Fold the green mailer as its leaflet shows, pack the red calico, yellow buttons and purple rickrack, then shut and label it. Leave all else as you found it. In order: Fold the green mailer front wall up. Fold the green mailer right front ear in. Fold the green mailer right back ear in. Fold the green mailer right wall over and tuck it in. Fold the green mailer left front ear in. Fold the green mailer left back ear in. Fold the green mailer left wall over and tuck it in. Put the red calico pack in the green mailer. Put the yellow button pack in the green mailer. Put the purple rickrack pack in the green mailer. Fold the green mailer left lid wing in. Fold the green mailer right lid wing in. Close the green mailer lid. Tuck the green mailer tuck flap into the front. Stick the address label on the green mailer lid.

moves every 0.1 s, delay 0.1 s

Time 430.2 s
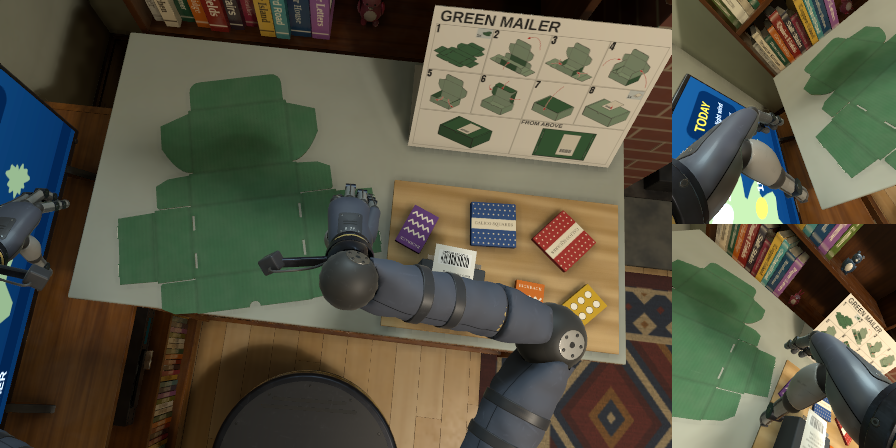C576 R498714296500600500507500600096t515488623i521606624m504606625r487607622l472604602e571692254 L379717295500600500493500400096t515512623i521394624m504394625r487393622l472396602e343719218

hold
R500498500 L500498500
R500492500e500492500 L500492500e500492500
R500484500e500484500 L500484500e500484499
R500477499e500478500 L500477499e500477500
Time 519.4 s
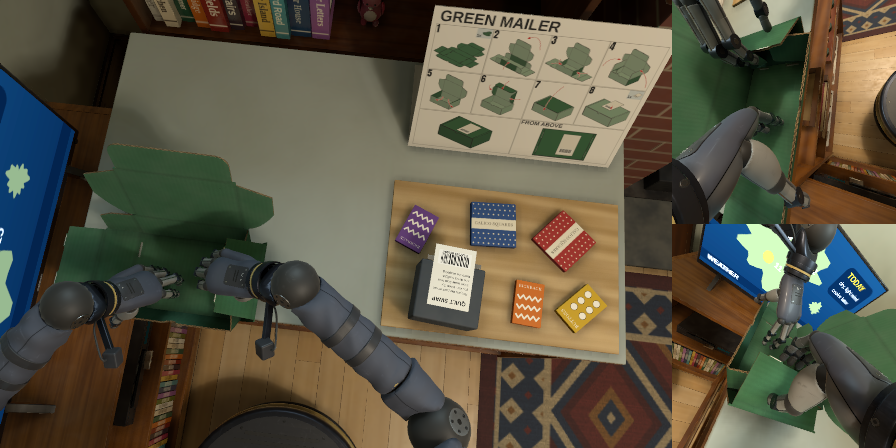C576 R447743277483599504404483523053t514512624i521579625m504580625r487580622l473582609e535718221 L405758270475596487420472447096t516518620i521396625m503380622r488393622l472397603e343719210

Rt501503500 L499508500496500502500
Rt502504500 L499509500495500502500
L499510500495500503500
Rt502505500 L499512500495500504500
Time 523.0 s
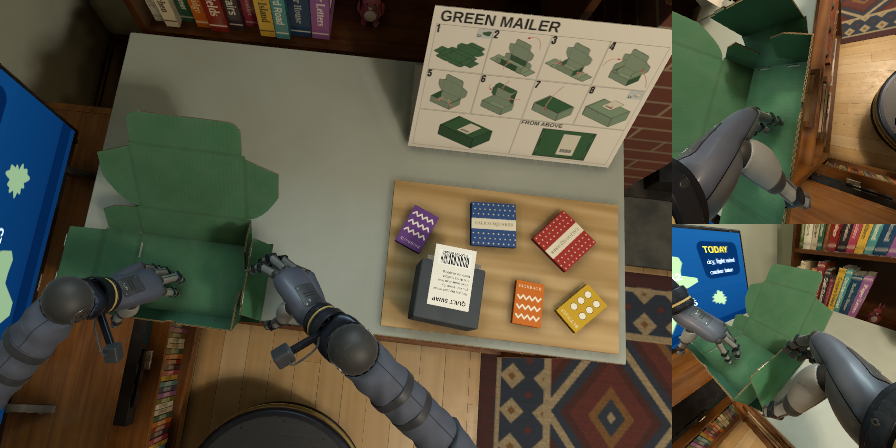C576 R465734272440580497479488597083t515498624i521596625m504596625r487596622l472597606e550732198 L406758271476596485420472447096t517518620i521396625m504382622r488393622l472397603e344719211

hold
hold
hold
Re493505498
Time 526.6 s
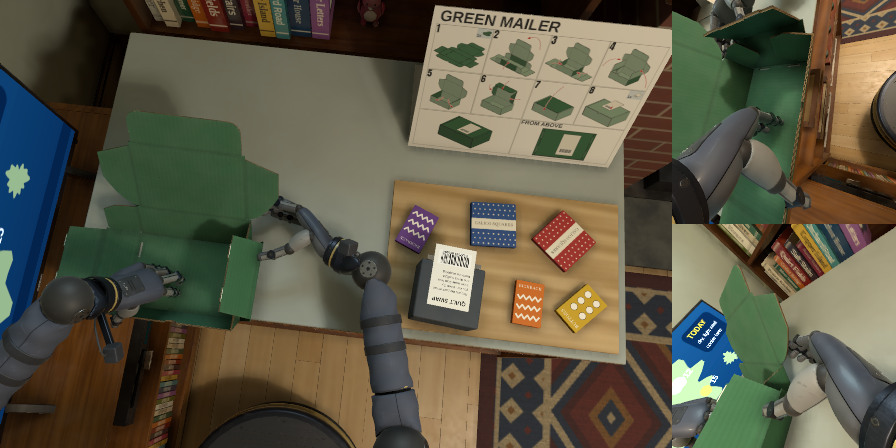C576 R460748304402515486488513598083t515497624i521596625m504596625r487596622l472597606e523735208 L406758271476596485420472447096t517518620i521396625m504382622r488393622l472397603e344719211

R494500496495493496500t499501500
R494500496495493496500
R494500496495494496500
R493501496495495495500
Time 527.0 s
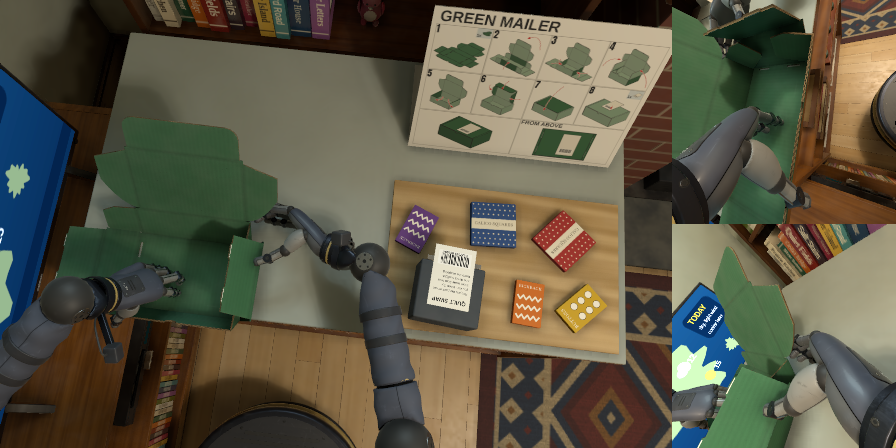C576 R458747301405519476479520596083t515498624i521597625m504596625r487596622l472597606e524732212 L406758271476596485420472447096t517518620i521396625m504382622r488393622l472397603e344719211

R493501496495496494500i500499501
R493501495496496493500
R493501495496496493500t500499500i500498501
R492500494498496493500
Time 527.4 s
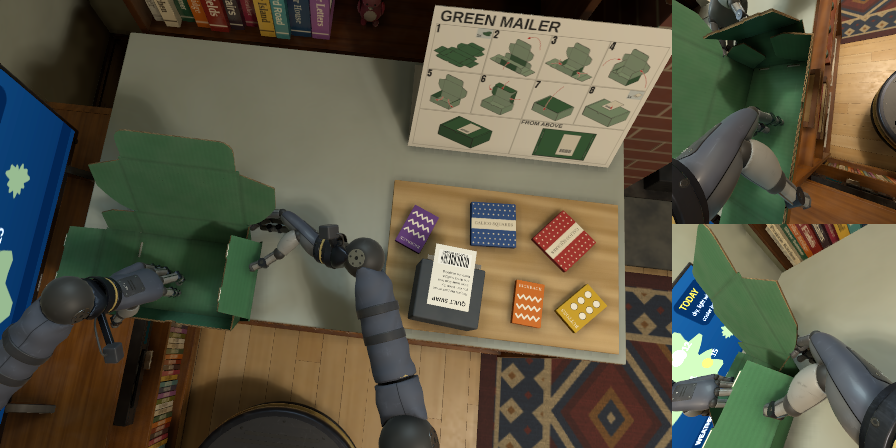C576 R456747299408525469476528593083t515498624i521598625m504596625r487596622l472597606e525730214 L406758271476596485420472447096t517519620i521396625m504382622r488393622l472397603e344719211

R492499493501496493500i500497500
R493499492502496494500
R494499493503497495500
R495499493503498497500
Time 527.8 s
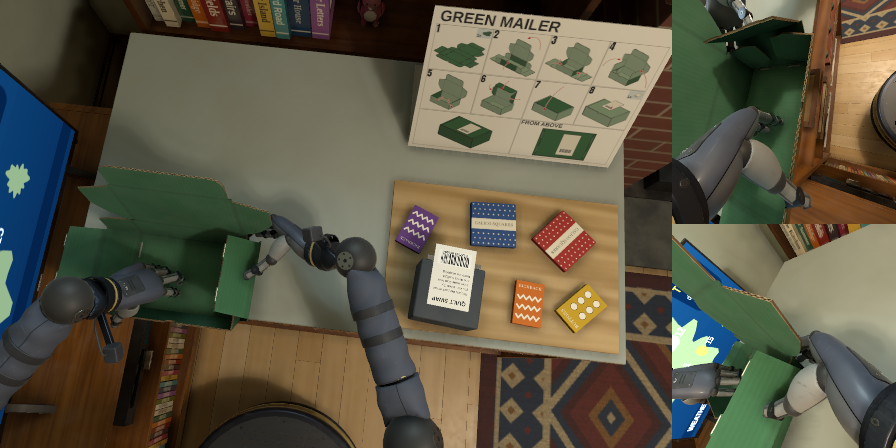C576 R453746294413535464474530592084t515497624i521596625m504596625r487596622l472597606e527729214 L406758271476596485420472447096t517519620i521396625m504382622r488393622l472397603e344719211

R496499494503499498500
R497500496
R498501500500499499500t501501500
Rm501498500
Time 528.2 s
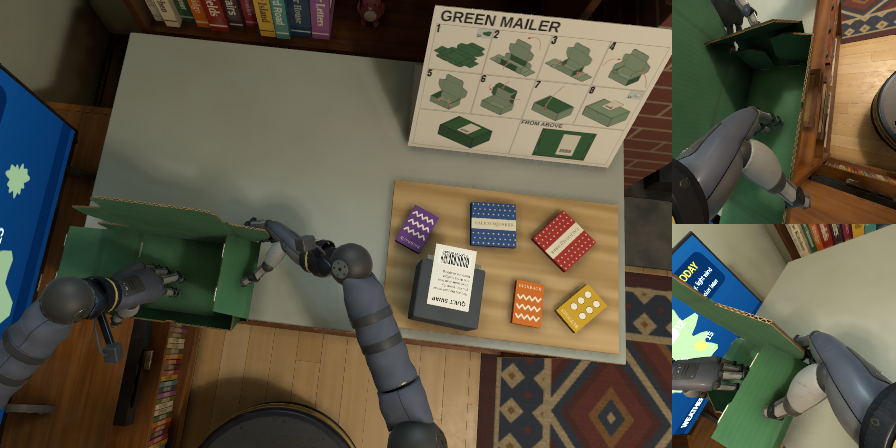C576 R452746292415538465474527593084t515497624i521596625m504598625r487597622l472597606e528730212 L406758271476596485420472447096t517519620i521396625m504382622r488393622l472397603e344719211

hold
hold
Rm500497500 L498514500
Ri501499500r500498500 L498514502
L499515503
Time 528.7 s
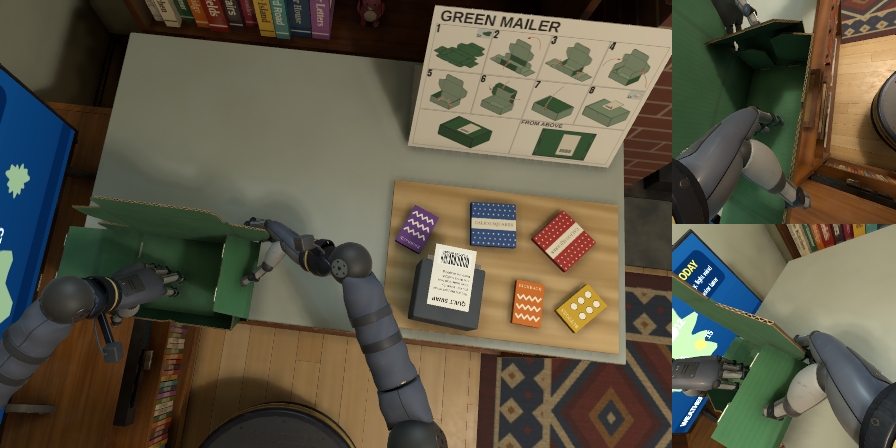C576 R452746292415539464473527592084t515497624i521596625m504597625r487597622l472597606e528730213 L406758271476596485420471447096t517519620i521396625m504383622r488393622l472397603e345719211

L499515504
Rt500501501m500496501 L499515504
R500502502r501498500 L499515504
Rr501497500 L499515505
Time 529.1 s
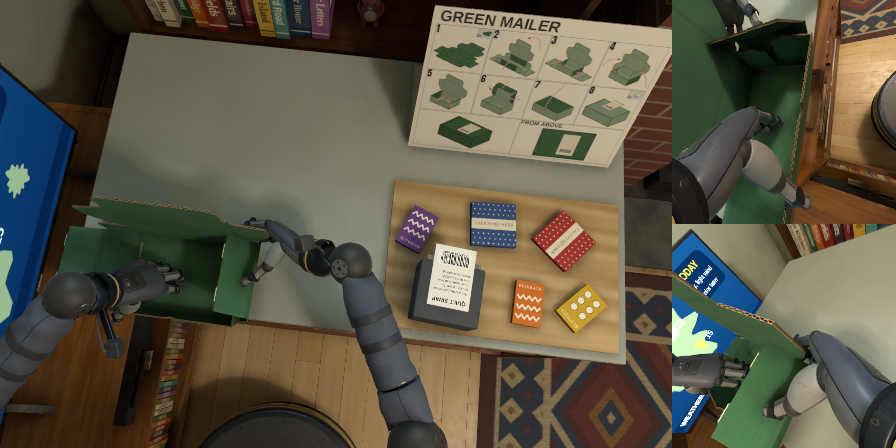C576 R452745292415539464473527592084t515498625i522596625m504597625r487597621l472597606e528730213 L406758272476596484420471448096t517519620i521396625m507387623r488393622l472397603e346719212

Rm501495500 L499515505
Rt500502500i499496501m500498500r500498500l500496502
Rt500506501i499495501
hold
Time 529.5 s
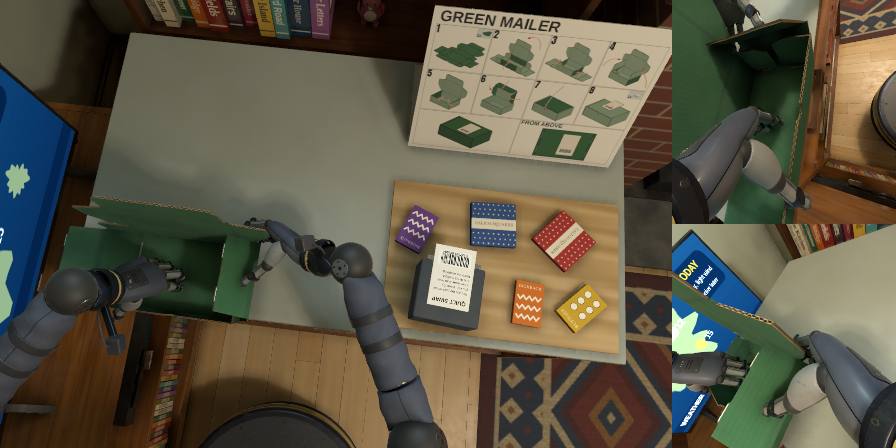C576 R452745292415539464473527592083t515498625i522596625m504597625r488597621l472596606e528730213 L407758273476596484420471448096t517519620i521396625m509390624r488393622l472397603e347719213

hold
hold
hold
hold
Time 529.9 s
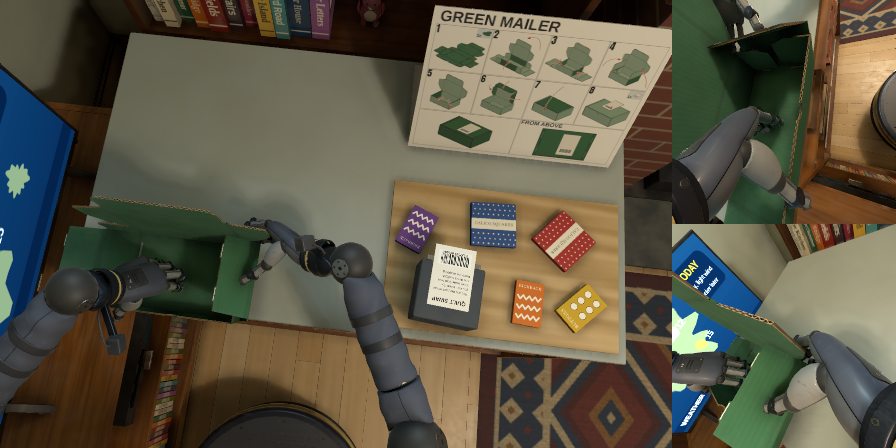C576 R452745292415539464473527592080t516502626i521596625m504598625r488597621l472593608e528730213 L407758273475596484419471448096t517519620i521396625m509390624r488393622l472397603e347719213

R500503502501497500500
R500503503503494500500 L497515502
R501503503505492500500
R501503503505491500500r500498501
R501503503506491500500
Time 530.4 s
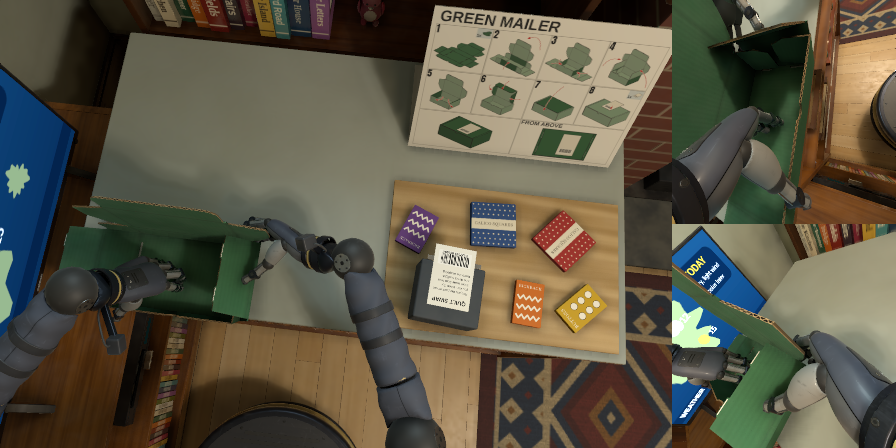C576 R453746292418541460467523592079t516503626i521596625m504598625r488596621l472593608e527729214 L407758273475596484419471449096t517519620i521396625m509390624r488393622l472397603e347719214

R502504503506492501500
R502505504507493502500
R502506504507493502500
R502507503508495503500
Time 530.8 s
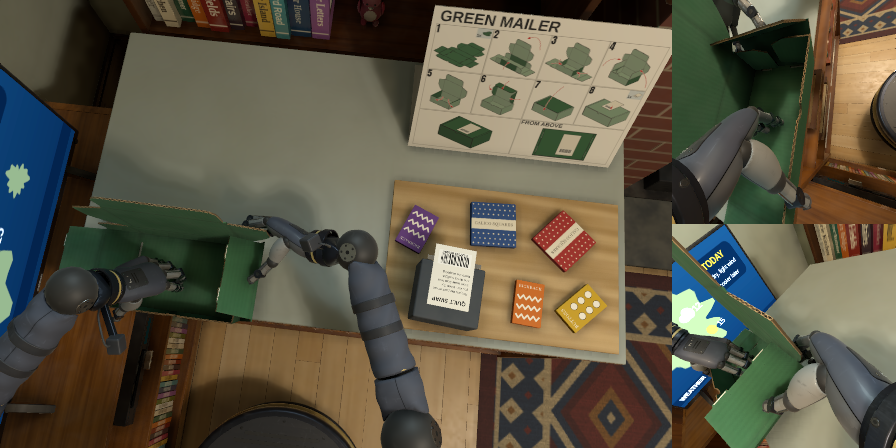C576 R454746292422544455457514589080t517502626i520597625m504597625r488595622l472593608e525727217 L407758273475596484419471449096t517519620i521396625m509390624r488393622l472397603e347719214

R501509502509497503500
R500508502506500503500
R498507501502503502500
R497507500500505501500
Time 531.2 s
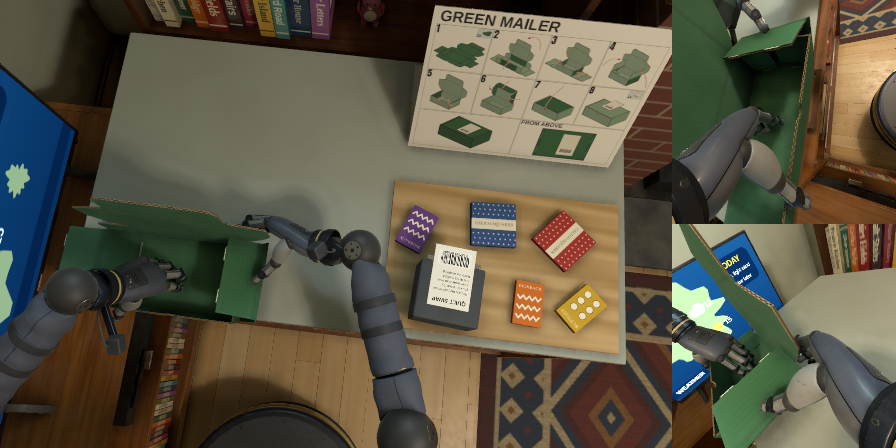C576 R454748292422546457453502588080t519501626i520598625m504596626r488595622l472593608e524727216 L407758273475596484419471449096t517519620i521396625m509390624r488393622l472397603e347719214

R496507500500506501500
R495507500500506502500
R495508499499506502500
R495507499499506501500
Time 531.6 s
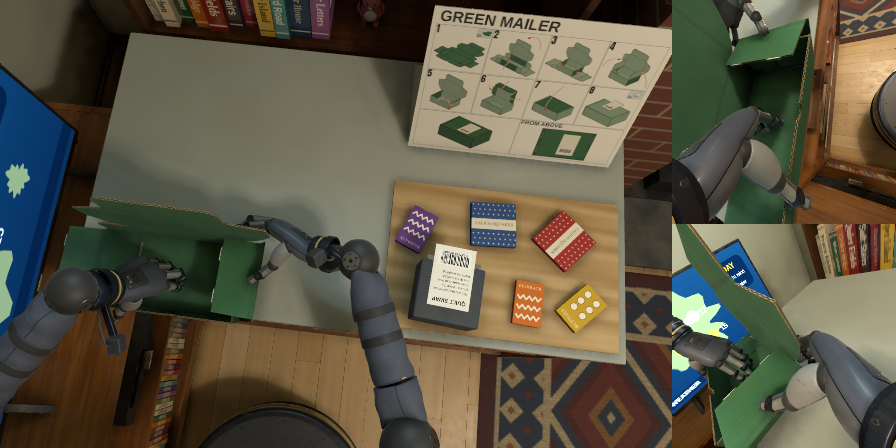C576 R453748292418544463460502592078t522502626i520596625m504596626r488595622l472593608e525731213 L407758273475596484419471449096t517519620i521396625m509390624r488393622l472397603e347719214

R495507499499506501500
R494507499499506501500
R494507499499506501500 Lt499498501
R495506499499506501500 Lt499497501
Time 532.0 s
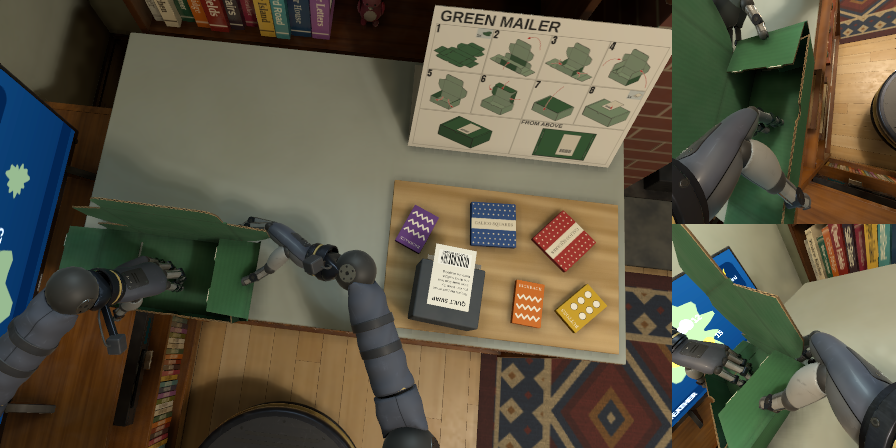C576 R453748292415542469467503594077t523504626i520596625m504596626r488595622l472593608e526734209 L407758273475596484419471449096t517519620i521396625m509391624r488393622l472397603e347719214

R495506499499505501500e504507491 Lt499496502
R495505500498503500500
R496505500497502499500
R497505501496502499500
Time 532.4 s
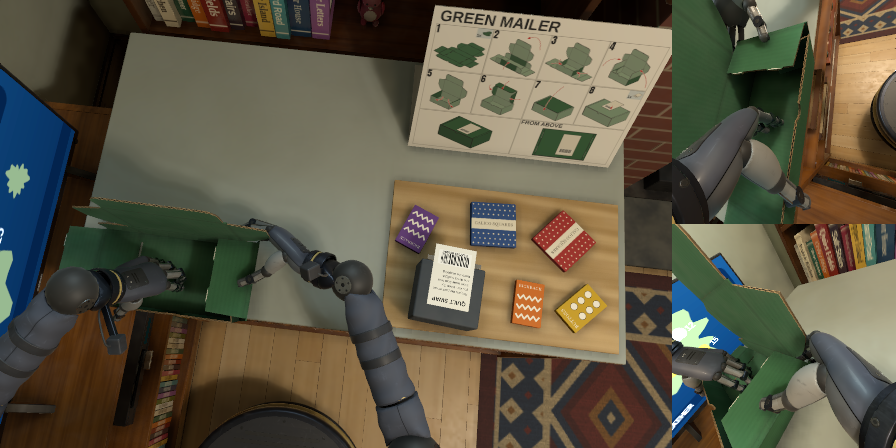C576 R452747291412540475475505597078t521503626i520596625m504596625r488595622l472593608e528736206 L407758273475596484420471449096t516520620i521396625m509391624r488393622l472397603e347719214

R497505501496501499500
R498504501496501499500
R498504501496501499500
R497504501496501499500
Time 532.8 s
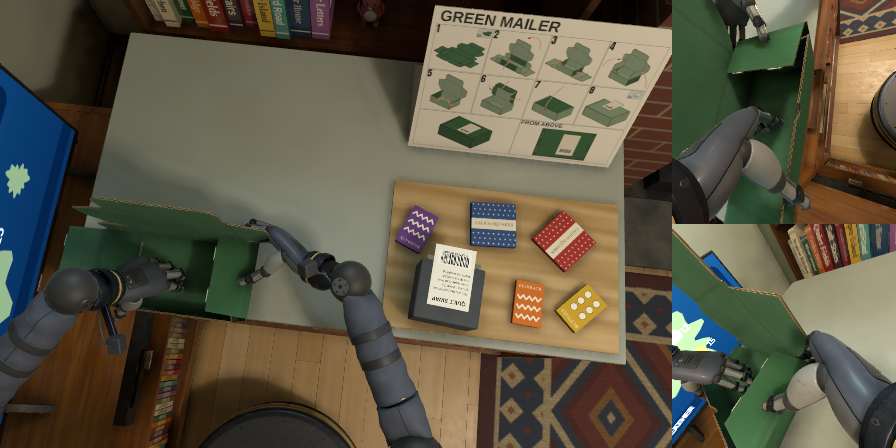C576 R451747291412540475478510597078t518503626i521596625m504597625r488595622l472593608e529736206 L407758273475596484420471448096t517519620i521396625m509390624r488393622l472397603e347719214

R498503501496502499500r500500499 L497515502
R498503501496502499500
R498503502496502499500
R497502502496502499500t500501500i500494501r500498500
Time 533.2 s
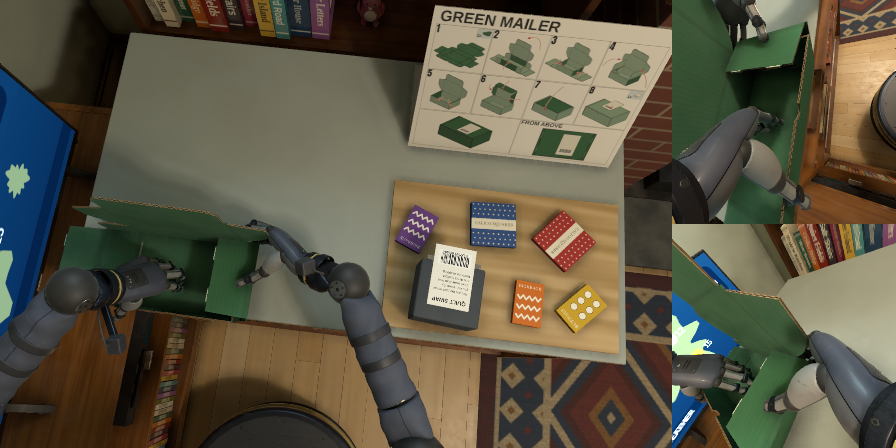C576 R451747291411540476481515597078t516504626i521596625m504597625r488596621l472593608e529736206 L407758273475596484419471449096t517519620i521396625m509390624r488393622l472397603e347719214

R497502502496503499500t499503500m500498500r500497501
R497502501497503499500t499504500i500494501m500497500
R497503501497503500500t499505500i500494501
R496503501498503501500t500505500i500493500m500497500r500498500
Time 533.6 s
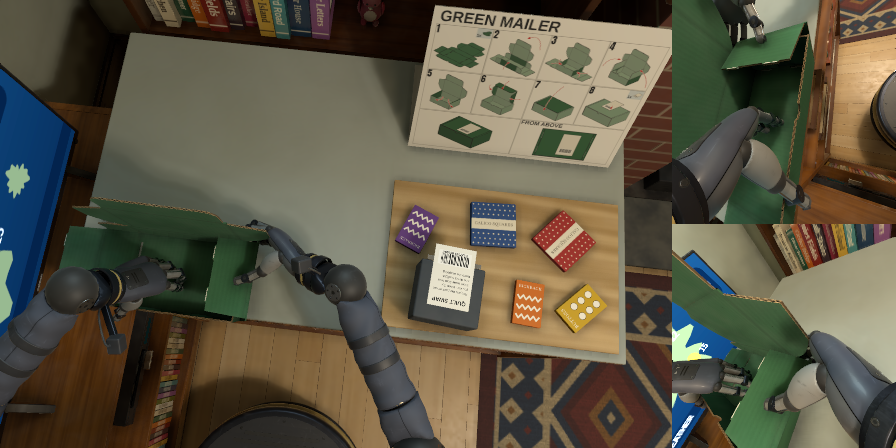C576 R451746291411540479485518597076t516505626i521595626m504597625r488596621l472593608e530736206 L407758274475596484419471449096t517519620i521396625m509391624r488393622l472397603e347719214

R496503501498503501500t500503500l500499500
R496504501498503501500t499500500i500495500r500499500l501500500
R496504500499504501500t499497499i500497500r500498500l500501500
R496504500499504501500t499495499i500498500m500499500l500497501e503503495
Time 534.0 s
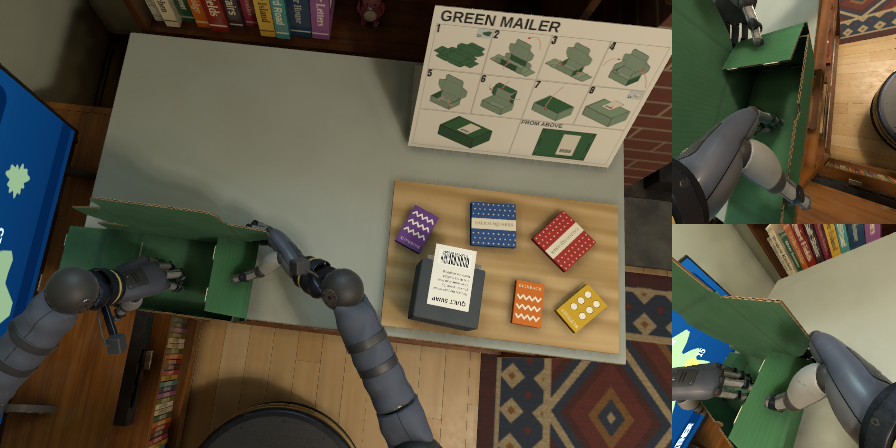C576 R450746291409538483490520597071t516508626i521593625m504596625r487596621l473594607e530737204 L407758274475596484419471449096t517519620i521396625m509391624r488393622l472397603e347719214

R495505501499503501500t499494499i500499500r500499500l499500500e505500497
R495505500500503501500r500498500l500499500e505500498
R495505499500504501500t499498499i500498500m500498500l499498501e505502496
R496505500499504501500l499498501
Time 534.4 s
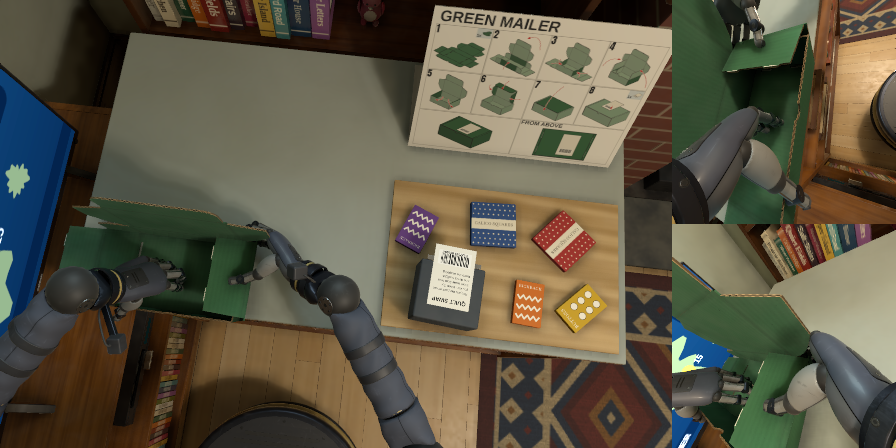C576 R449746291408538488495519598077t516502625i521593625m504595625r487596621l473596607e532737203 L407758274475596484419470449096t517519620i521396625m509391624r488393622l472397603e347719214

R495506500499503501500t499499500l499499501
R496505500499502501500m500499500l499499500
Rl499499500
hold
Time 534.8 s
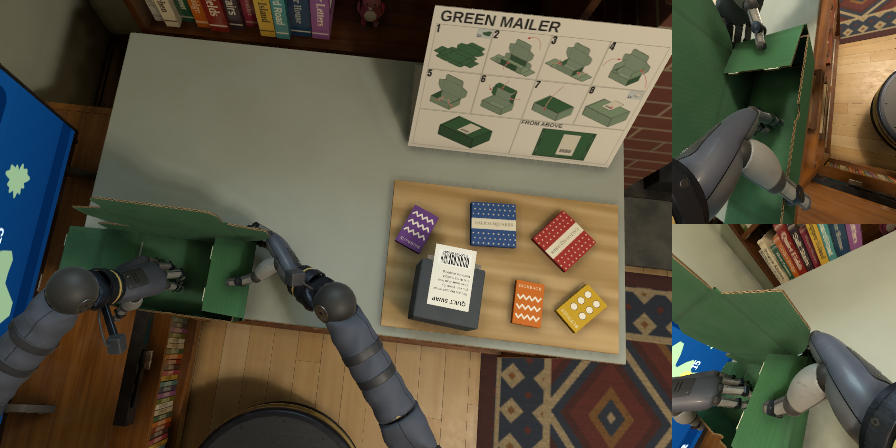C576 R449746291407537493500518598078t516501625i521592625m504595625r487596621l474597606e532738202 L407758274475596484419471449096t517519620i521396625m509391624r488393622l472397603e347719214

hold
R498505500498504500500
R500505499498508500500
R502505499498510500500
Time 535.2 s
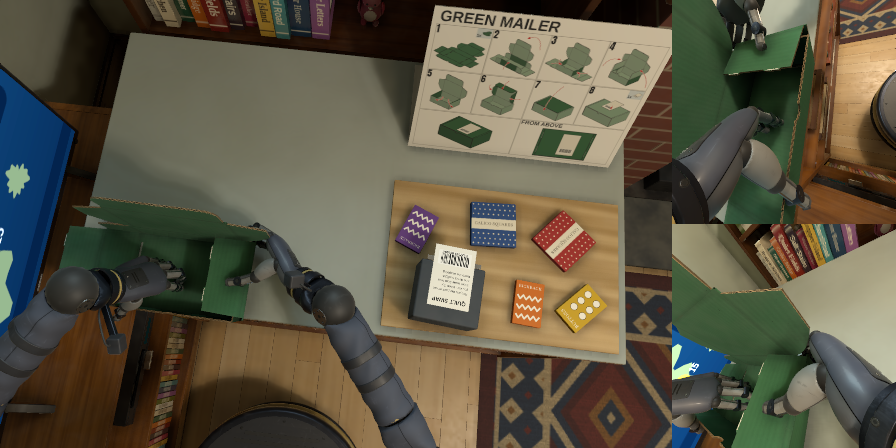C576 R449747291407537497504518598078t516501625i521592625m504595625r488596621l474597606e532739201 L407758274475596484419471449096t517519620i521396625m509391624r488393622l472397603e347719214

R504505499498511500500
R504505499498512499500l498498501
R504504500499513499500r500498501l499498501e493510485
R504504500499513499500l499498501e496507487
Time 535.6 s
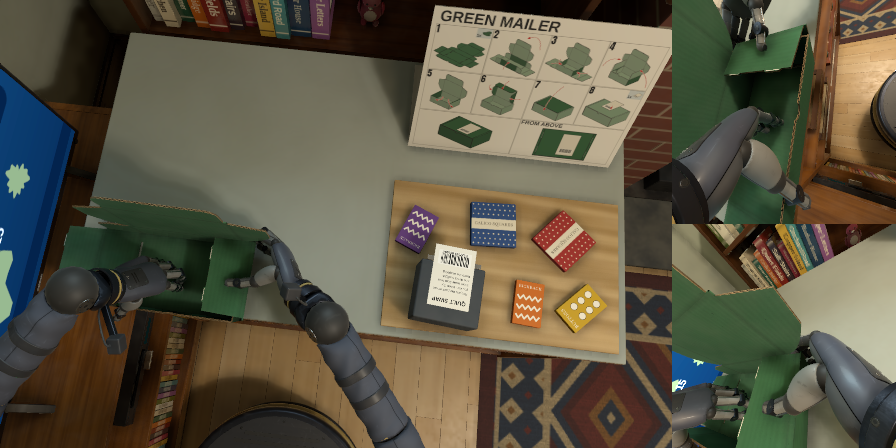C576 R450747291408537511519519596078t517500625i521592625m504596625r488597621l473592608e530743195 L407758274475596484419471449096t517519620i521396625m509391624r488393622l472397603e347719214

R505504500498513499500e496507488
R505505499498514500500i500499500r499499500l499500500e493509486
R505505497498515500500r499499500l500499500e489510484
R505505496497516500500e487510484
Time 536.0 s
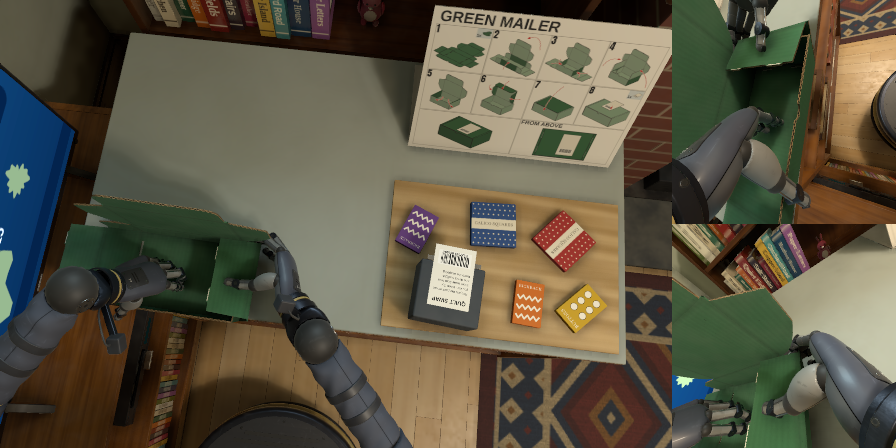C576 R452747290411537528537519591079t517499625i521592625m504595625r488602621l472591609e528746190 L407758274476596484419471449096t516518621i521396625m509390624r488393622l472397603e347719214

R505505496497516500500r500497501e485509485
R504505496497516499500t498501500r500498501e485508487
R505505496498516499500l499504499e486507489
R504505497498515499500e488505491
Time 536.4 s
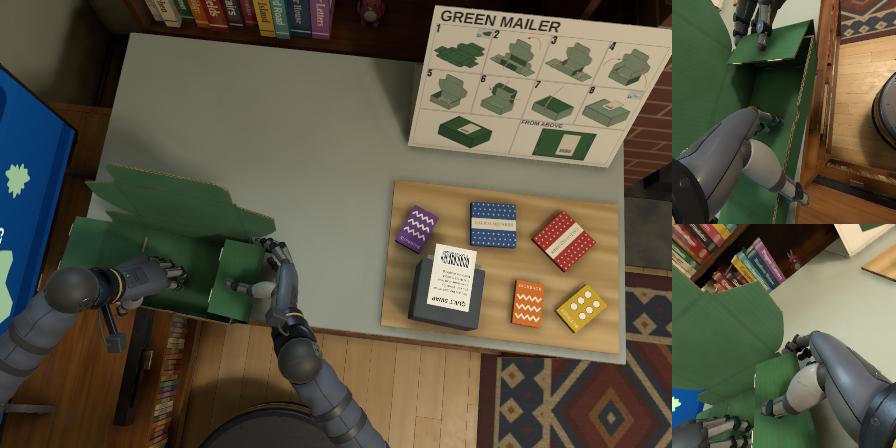C576 R454747289419538545555522581082t518499625i521591625m506600625r487599622l473587610e523749185 L407758274476596484419471448096t516515622i521396625m508388623r488393622l472397603e347719214

R504506497498514499500e491503494
R502505498498509500500
hold
hold
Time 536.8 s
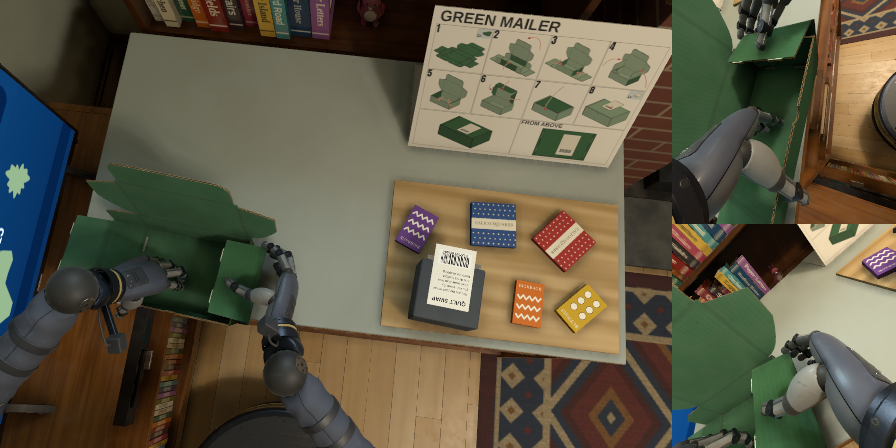C576 R456747288426538556566523572082t518498625i523593625m504597625r487599622l472591609e520750183 L407758274476596484419471448096t516515622i521396625m508388623r488393622l472397603e347719214

R499506501498501499500t497505500i498496500m500496500e500500502
R498506500497502500500t498517500i498490501m500493500r500499500l500499500e502499504
R497506499496502500500t499530499i497483501m500489500r500497500e503498505
R497506498496501500500t500539496i497477500m500486500r500495501l500498501e503498504
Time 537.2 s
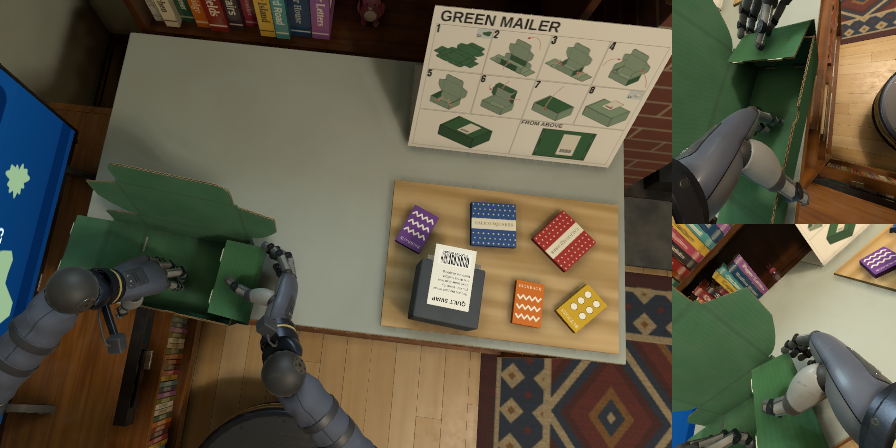C576 R456747288427538556567524571075t518505625i524593625m504597625r487599622l473590609e521750184 L407758274476596484419471448096t516515622i521396625m508388623r488393622l472397603e347719214

R496506497495500500500e504498504
R495508498495500500500t498510498i496488499m501494500r500497500e505497506
R494508498495500501500t497496501i496490500m501496500e506497506
R494508497495499501500t496485503i496494500m501499500r500500499e505497505
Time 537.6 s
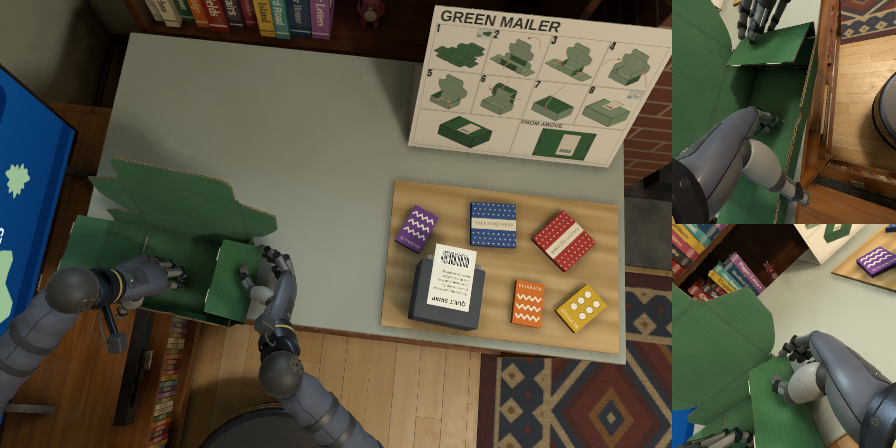C576 R456746287427540556567526569036t519536622i525585626m503589625r487594622l473588609e523749186 L407758274476596484419471448096t516515622i521396625m508388623r488393622l472397603e347719214

R493508496495498501500t496480503i496497500m501500500r500499500l500501500e504498503
R493508497495497501500t497480502i495498500m501500500
R493508498495495500500t498485501i495497500m500499500
R494509500495493500500t499498500i495492500m500495500r500499500l500501500
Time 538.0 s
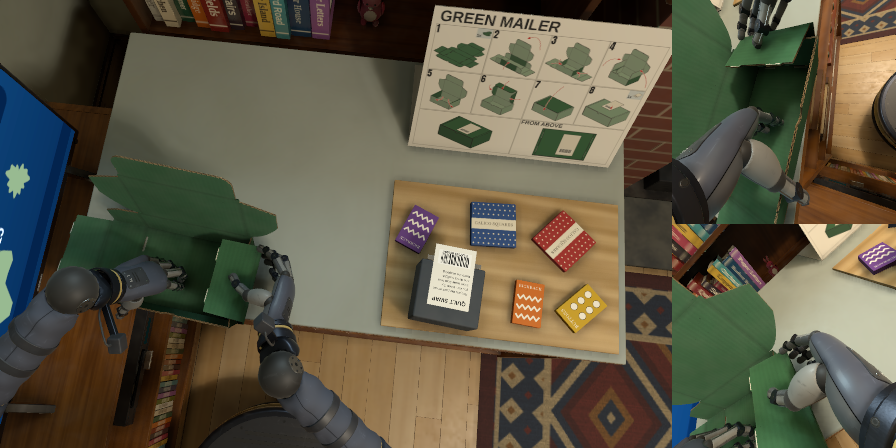C576 R454746286426541553565528570062t516516625i526591626m504595625r487593622l473589609e525747189 L407758274476596484419471448096t516515622i521396625m507388623r488393622l472397603e347719214

R494509502495492500500t500515498i494485500m500491500r500498500l500501500
R495510503495492500500t501528495i494479499m500488500r500496500
R495510502496491500500l500499500
R495510501496491500500t500513497r500496500e506497503
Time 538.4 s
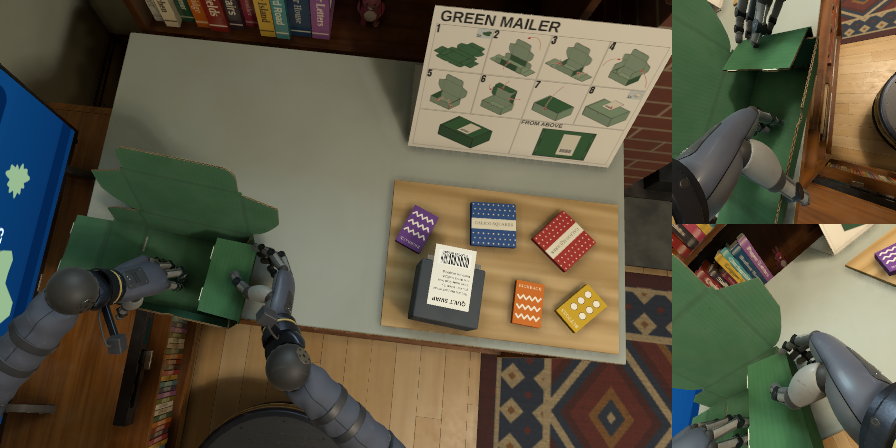C576 R454745287421543544558529576044t517531623i527588626m504592625r487590622l473589609e529745191 L407758274476596484420471448096t516516622i521396625m507388623r488393622l472397603e347719213

R494510500496492500500t499496501i494488499m501494500r500497500l500501500
R494510500496493500500t498483504i494493500m501497501
Rt498478504i494496500m501499501l499504499
R496510499t498479503i494499500m501501501l499503499
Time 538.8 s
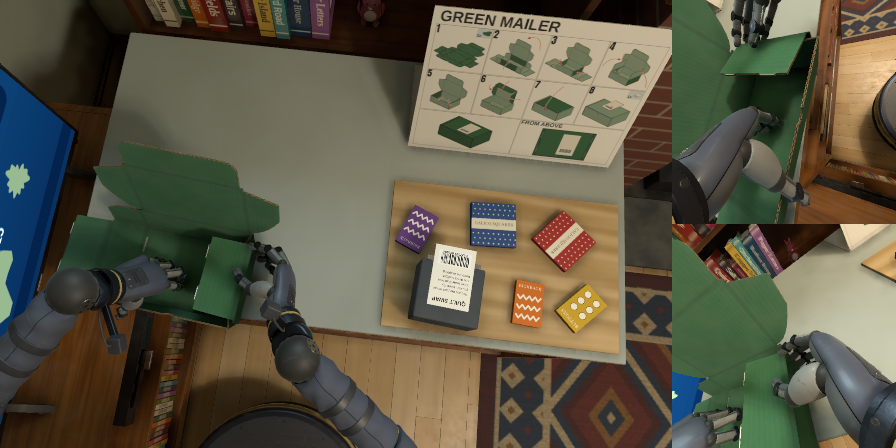C576 R453745287418544536551528581045t517529624i527587626m503590624r487587622l473588610e532744193 L407758274476596484419471448096t517516622i521396625m507388623r488393622l472397603e347719213

Rt499484501i494500500
Rt500493500i494498500
R498511501t500507500i494492500m500496501r500499500
Rt501523497i494485499m500492500r500498499l500501500
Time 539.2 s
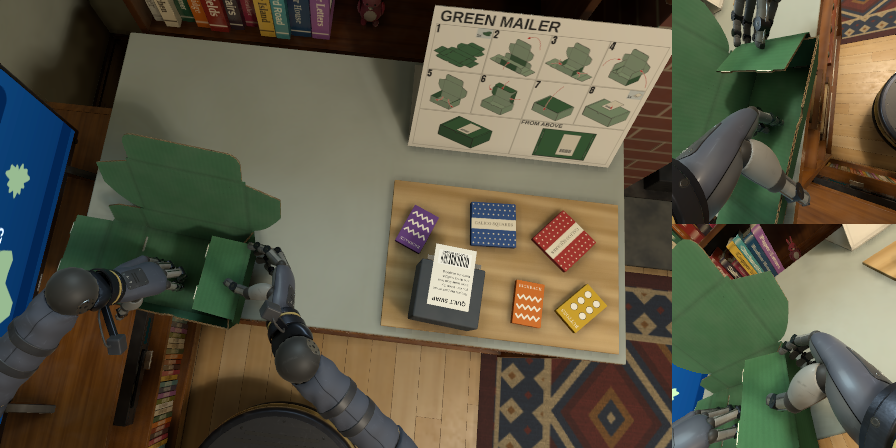C576 R453745286417543536550528582065t515511625i527589626m504593625r487586622l473588610e532743194 L407758274476596484420471448096t517516622i521396625m507387623r488393622l472397603e347719213

Rt502528495i494481499m500490500r500497499
R498508501t501523495r500501500
R499503500498499500500t499507498i494486499m501494500r500503500
R502498498500499500500t498489502i494492499m501498500
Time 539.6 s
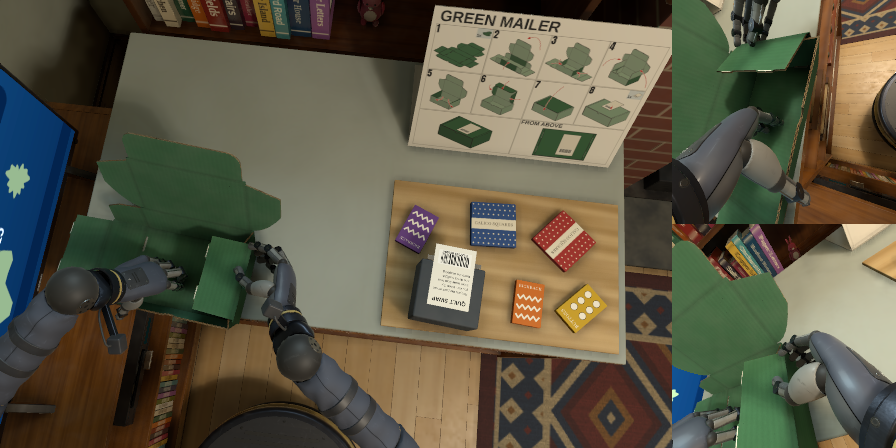C576 R453745287417544536550529581035t518537621i526586626m503589625r487585622l473589609e532743194 L407758274476596484419471448096t517516622i521396625m507388623r488393622l472397603e347719213

R506494496502500500500t498480504i495495500m501500500r500501500
R511490495503500500500t498478504i497498500m501502501l500501500
R517487493505499499500t498482502i498499500m501502501
R520492495506498498500t499493499i500496499m501490500r500494500l500495500
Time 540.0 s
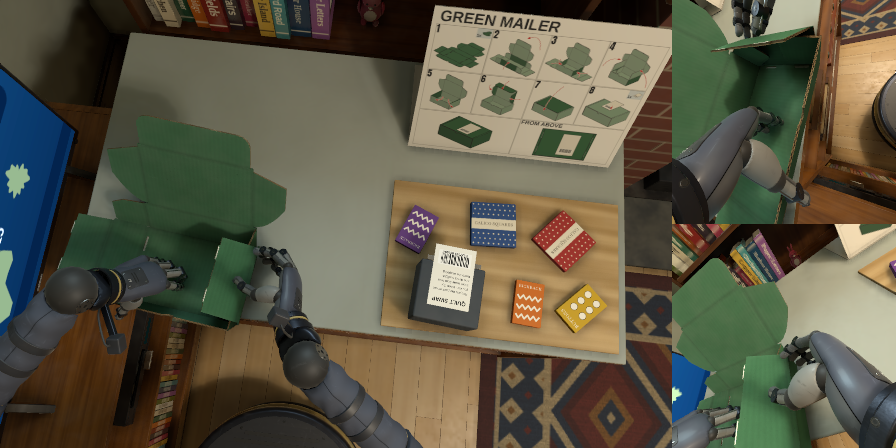C576 R457741285418543537550525583055t516517625i521584626m503590625r487587622l473589609e535743192 L407758274476596484419471448096t517516622i521396625m508387623r488393622l472397603e347719213

R518499499506495499500l499496500
R514504501505492500500l499496500
R512506502505491500500m500497500l499498499
R511507502505490500500l499502499
